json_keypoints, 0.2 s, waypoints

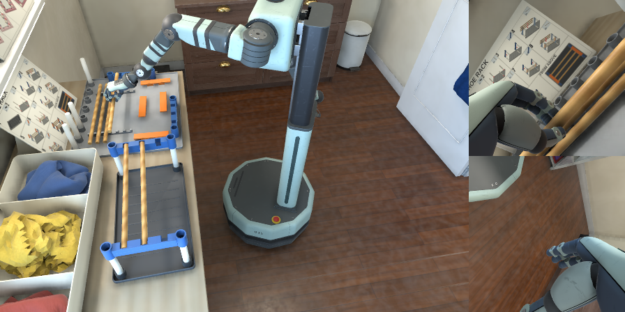R -97 -348 557, -15 -52 -84, 96 12 -25, 81, tips 13 -10 103, 18 89 104, 3 90 105, -11 90 102. L 687 196 911, 30 14 -94, -87 -38 -33, 11, tips 12 -28 104, 20 -51 106, 5 -51 105, -8 -35 48. Base. Camera -133 1213 1854, 18 -65 -74, -96 -26 0
{"right": {"points": [-78.5, -285.1, 658.1, -144.9, -353.9, 569.9, -48.3, -341.3, 544.7], "thumb": [12.5, -10.4, 103.3], "index": [17.7, 89.0, 104.3], "middle": [3.3, 89.6, 105.3], "ring": [-10.5, 89.9, 102.2]}, "left": {"points": [651.8, 179.9, 1024.9, 673.9, 190.5, 906.4, 701.0, 202.3, 916.6], "thumb": [12.5, -27.6, 104.2], "index": [19.6, -51.3, 105.7], "middle": [5.3, -51.5, 105.3], "ring": [-8.1, -34.7, 48.1]}, "base": [0.0, 0.0, 0.000]}

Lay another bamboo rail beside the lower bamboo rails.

{"right": {"points": [-78.6, -284.9, 658.2, -145.0, -353.7, 569.9, -48.4, -341.1, 544.8]}, "left": {"points": [630.6, 206.7, 1068.2, 653.9, 218.4, 950.7, 671.4, 226.2, 956.6], "thumb": [13.5, -39.6, 100.2], "index": [18.6, -45.3, 103.7], "middle": [5.2, -46.5, 103.3], "ring": [-8.1, -34.7, 48.0]}}
